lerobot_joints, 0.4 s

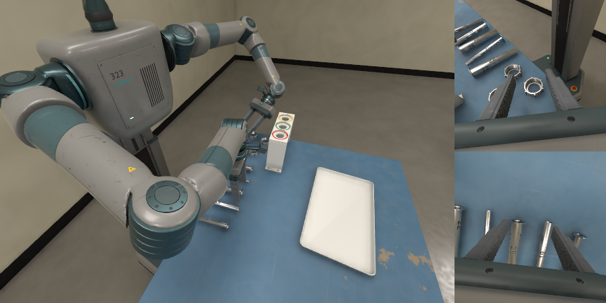R joints 81 8 -104 113 -110 82 -88, 447 59 75, 9 -1 -100, 28 -96 4, 83. L joints 60 87 -101 110 -43 63 -121, 288 368 84, -28 -77 -57, -93 36 -3, 58. Torso joints 816. Base. Camera 681 -342 690, -42 60 -68, 84 54 -4
{"right_j1.pos": 80.6, "right_j2.pos": 7.6, "right_j3.pos": -104.1, "right_j4.pos": 112.9, "right_j5.pos": -109.5, "right_j6.pos": 81.9, "right_j7.pos": -87.7, "right_grip.pos": 65, "left_j1.pos": 59.5, "left_j2.pos": 86.8, "left_j3.pos": -100.8, "left_j4.pos": 109.8, "left_j5.pos": -42.7, "left_j6.pos": 63.0, "left_j7.pos": -120.6, "left_grip.pos": 45, "t1.pos": 815.6, "forward.pos": 0.0, "left.pos": 0.0, "turn_left.pos": 0.0}

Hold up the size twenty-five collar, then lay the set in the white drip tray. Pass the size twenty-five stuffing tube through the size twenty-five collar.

{"right_j1.pos": 78.9, "right_j2.pos": 5.5, "right_j3.pos": -102.6, "right_j4.pos": 109.9, "right_j5.pos": -105.6, "right_j6.pos": 81.2, "right_j7.pos": -87.9, "right_grip.pos": 60, "left_j1.pos": 57.4, "left_j2.pos": 85.8, "left_j3.pos": -101.7, "left_j4.pos": 105.5, "left_j5.pos": -39.0, "left_j6.pos": 63.0, "left_j7.pos": -123.8, "left_grip.pos": 45, "t1.pos": 815.6, "forward.pos": 0.1, "left.pos": -0.1, "turn_left.pos": 0.0}
